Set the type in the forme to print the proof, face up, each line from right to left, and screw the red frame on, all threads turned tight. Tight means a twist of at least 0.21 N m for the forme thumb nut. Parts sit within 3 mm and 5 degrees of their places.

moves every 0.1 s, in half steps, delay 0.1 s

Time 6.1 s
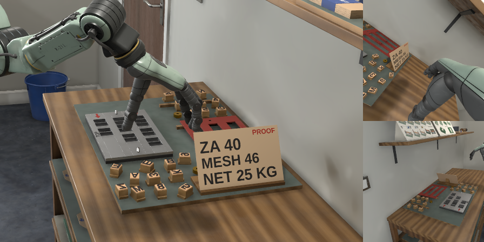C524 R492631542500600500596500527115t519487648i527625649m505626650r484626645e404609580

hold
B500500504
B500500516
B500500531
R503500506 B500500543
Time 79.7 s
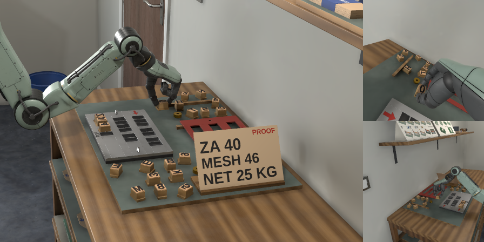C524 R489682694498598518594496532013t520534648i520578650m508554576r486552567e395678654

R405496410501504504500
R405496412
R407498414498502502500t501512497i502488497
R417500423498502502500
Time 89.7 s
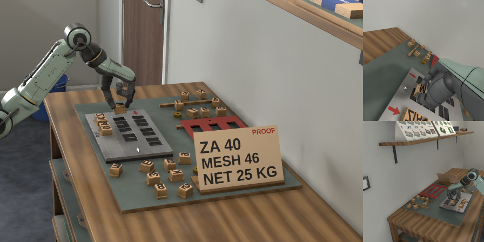C524 R459683688503600501596497529013t520534648i521578650m508554576r486552568e370684650

Rt501513497
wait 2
R498508498
R498516498
R498522498
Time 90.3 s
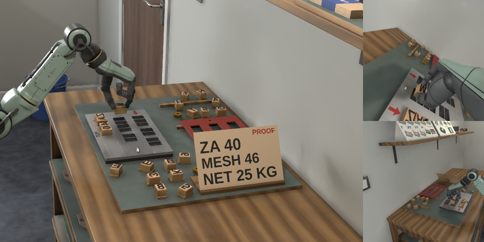C524 R458684688503600501596497529013t520534648i521578650m508554576r486552568e369685650

R498522498
R500518500
R500514500
R500514500
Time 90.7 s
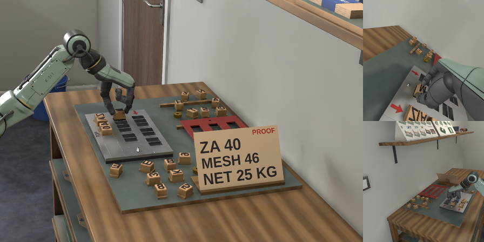C524 R458688688503600501596497529013t520534648i521578650m508554576r486552568e366685649

R500510500
R500506500
hold
hold
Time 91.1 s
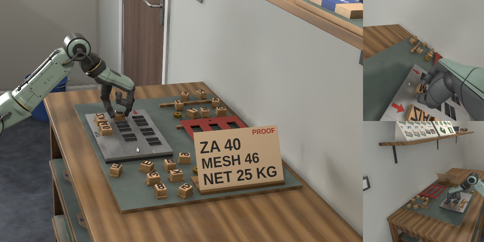C524 R458690688503600501596497529013t520534648i521578650m508554576r486552568e364685648

hold
R500500500t501506499i501494499
Rt500499500i500499500
Ri500501500
hold
Rt500500499i500501500
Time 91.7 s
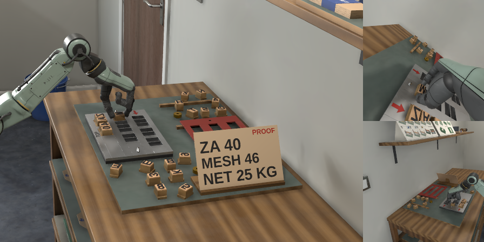C524 R458690688503600501596497529015t520532649i521579650m508554576r486552568e364685648

R500498500t500499500i500501500
Rt500495500i499505500m500500501r500500501
R500494500t500493501i499507500m500499506r500498505
R500484500t500494500m500500507r500497508
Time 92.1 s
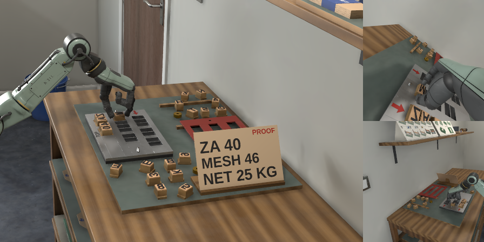C524 R458690688503600501596497529020t520530648i520583650m508553577r486552568e364685648

R502474498t500497500m500500507r500497508
R506472485496496501500m500500507r500499506
R511476466494490499500m500499506
R522486438489480495500r500500502
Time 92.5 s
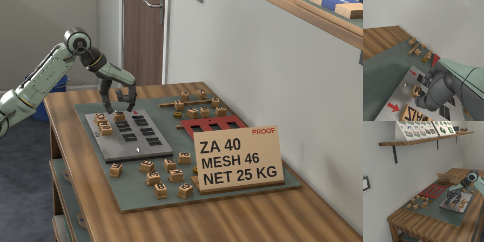C524 R459685685504600499595497531026t519525648i520587650m508553586r486549578e368685649

R529496415483470492500
R533502401481466491500
R534504396482466488500m499500501r500500501
R536504394482466486500
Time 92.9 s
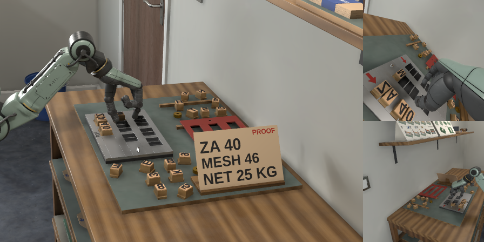C524 R465684666511599489585496552026t520525648i520587650m508552589r486549579e371684647

R534504394482464484500
R533506392482464484500
R535506388484464484500
R535506390485464482500
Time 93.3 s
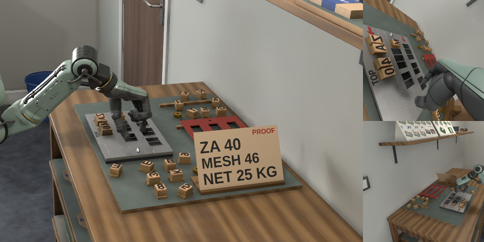C524 R474685642526595482567495574026t520525648i520587650m508552589r486549580e375684642

R532506395485466482500
R527506407488470484500
R522506426490476487500
R515510449493482491500
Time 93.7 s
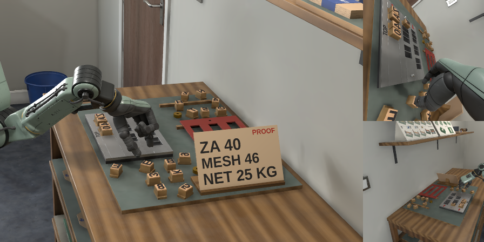C524 R481686620543589483546495588026t520525648i520587650m508552589r486549580e381682633

R508512473497490494500
R504510487
R501506496
R500502500498500500500
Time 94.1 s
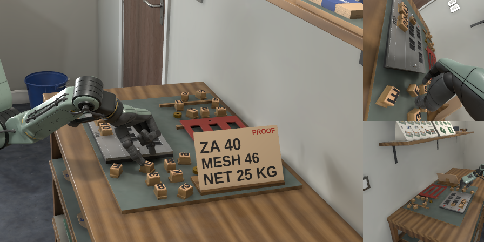C524 R483688614547587484540495591026t520525648i520587650m508552589r486549580e383681630

hold
hold
hold
R500512500t500503500i500496500
R502524502t500506500i500493500
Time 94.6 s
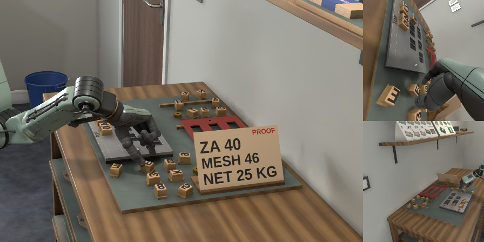C524 R483688614547587484540496592026t520525648i520587650m508552589r486549580e383681630

R502526502t500509500i501490500
R500520500t500510500i501494500
R498512500t500503500i501494500
Rt500503500i500495500
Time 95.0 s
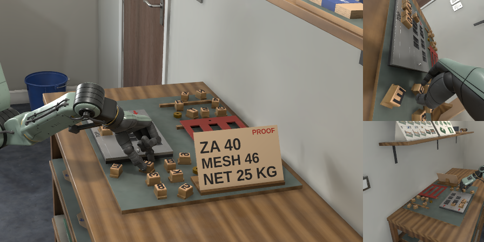C524 R483693614547587484540496592013t520534649i521579650m508552589r486549580e382681631

Rt500499500i500498500
Rt501511497i501489496m500500498r500500498
Rt502522493i503480492m501500496r500500496
Rt502523492i503479492
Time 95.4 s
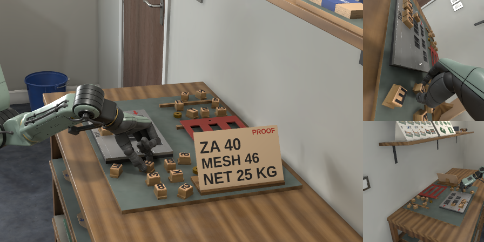C524 R483694614547587484540496592009t520535648i521575650m508552589r486549579e381682631

R500498500t502522493m500500496r500500496
R500486500t502522493m500500496r500500497
R500474502500502500500m500500496r500500497
R502472518500510500500m500500496r500501497
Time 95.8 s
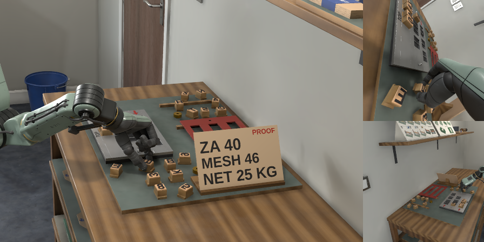C524 R483693614547587484540496592007t520537648i521574649m508552584r486549574e382681631

R507476537500520500500t502521494i503481494m500500496r500501497
R510486559500532500500t502520494i503482494m500500496r500501497
R513494577498540500500m500500497r500501497
R514498583498542500500t502518494i503483494m500501498r500501497
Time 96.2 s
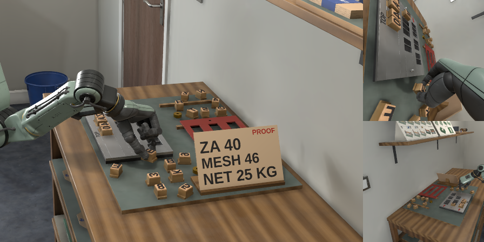C524 R484688621544587477553496584007t519537648i521574650m508552579r486550571e380682635

R513498577500542498500t502516495i503484495m500501498r500501498
R514500573500540498500t501515495i502485495m500502498r500501499
R514500575500540498500t501515496m500501499
R515500577500540498500
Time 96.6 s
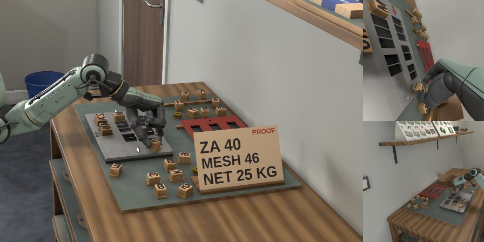C524 R487688638533587463577497563008t519537648i521574650m508554576r486551568e376684643

R514500575500540498500t502515496
R514498575500540498500
R515498581502544500500
R518500586502548500500
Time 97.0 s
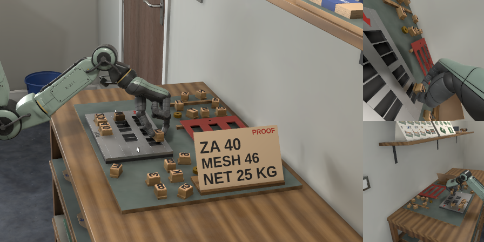C524 R490688654521586454593496536008t519537648i521574649m508554576r486551568e380683650

R521500590500550500500
R519500592500550500500
R519500590500550500500
R515508577500542498500
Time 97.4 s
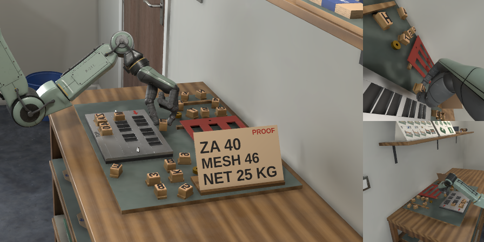C524 R493688673503587450600496499008t519537648i521574649m508554576r486551568e394677664

R512520557500532498500
R506526531500518500500
R501522510
R500514502502500500500
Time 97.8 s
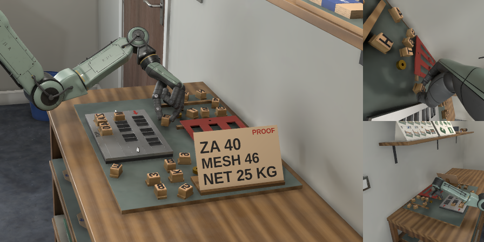C524 R496691686491586450597495474008t519537648i521574649m508554576r486551568e403670675

R500508500
hold
hold
hold
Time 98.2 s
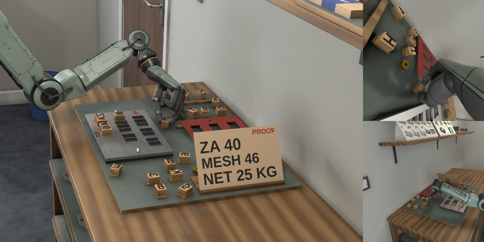C524 R496694687491586451596496474008t519537648i521574649m508554576r486551568e402670674

Rt501509498i501492498
R500502500t500501500i500499500
R500502500t500499500i500501500
R500500500
R500498500t500499500i500501500
R500496500
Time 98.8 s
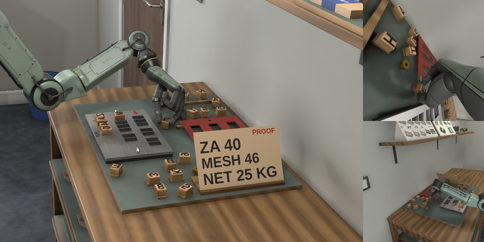C524 R496694687491587451597496474011t519535649i521576650m508554576r486551568e402670674

R500496500t500496500i499504500
R500494500t500492500i499508500m500499506r500498505
R500486500t500489500i499511500m500499505r500497508
R500476500500498500500i499509500m500499509r500497508
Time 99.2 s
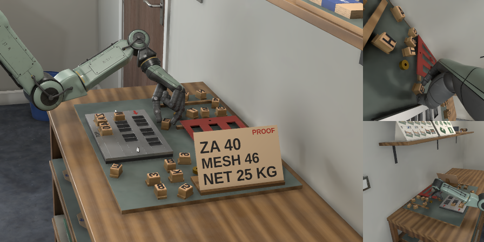C524 R496693687491587451597496474017t519531649i520580650m508554577r486551569e402670674

R498476498504486499500i500506500m499499508r500499507
R496480499510472499500
R495488497516456500500i500501500m500500503
R495496495520442501500m500500502r500500501
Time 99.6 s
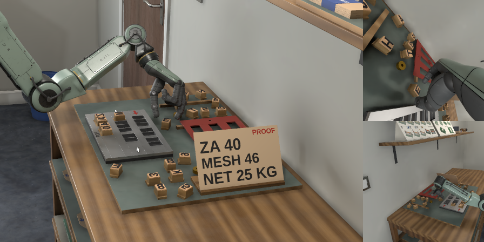C524 R496688687497588453599496485029t519523649i520590650m508552587r486548578e400672672

R495500493521440503500
R495500495519442503500
R497500496519444505500
R499500496519444507500
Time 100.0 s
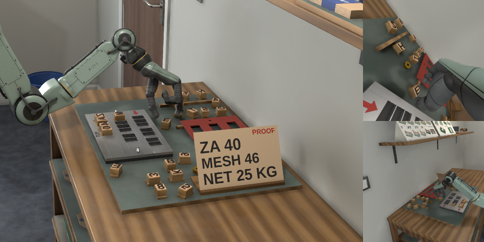C524 R495688686512594468596497528030t519523649i520590650m508552589r486548579e393677661

R501498494518444510500
R499500494516442514500
R501502496516440516500
R503500495514438516500
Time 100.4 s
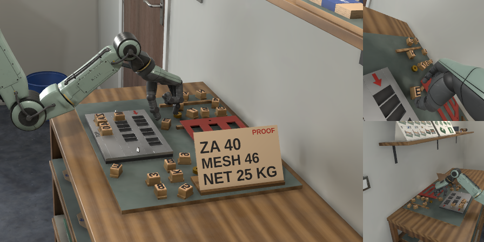C524 R495688686515598487576497565030t519523649i520590650m508552589r486548579e396677654

R503500495513438518500
R503500495510446517500
R504500497506458515500
R502502500504474512500
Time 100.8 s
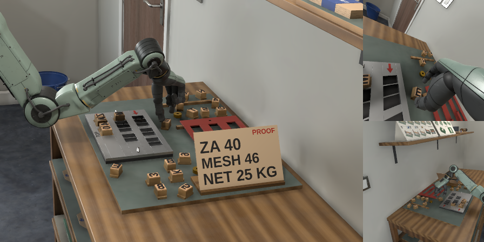C524 R495688686507600501540497592030t519523649i520590650m508552589r486548579e408672649

R500504500503486506500
R500504500500494502500
hold
hold
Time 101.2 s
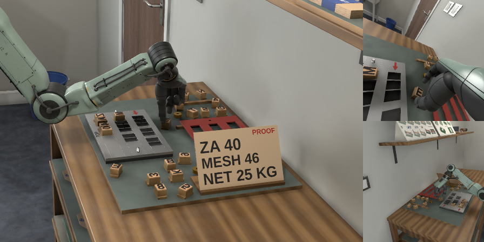C524 R495689686501600503527497596030t519523649i520590650m508552589r486548579e414668649

hold
hold
R499510496500498502500t501502500i500498500
R499522494t500506500i500495500
R499524496t500509500i500491500
